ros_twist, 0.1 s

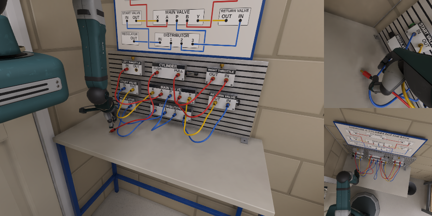R 499 163 47, 13 -9 -99, 87 49 7, 13, tips 17 27 107, 17 66 108, 7 43 74. Camera -59 -391 466, 81 43 -39, 47 -88 2

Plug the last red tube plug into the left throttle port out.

twist: {linear: {x: 0.002, y: 0.000, z: -0.083}, angular: {x: 0.01, y: -0.04, z: -0.04}}
gripper: {position: 0.013}
thumb: {thumb_x: 0.000, thumb_y: 0.000, thumb_z: 0.000}
index: {index_x: 0.000, index_y: 0.000, index_z: 0.000}
middle: {middle_x: 0.000, middle_y: 0.000, middle_z: 0.000}
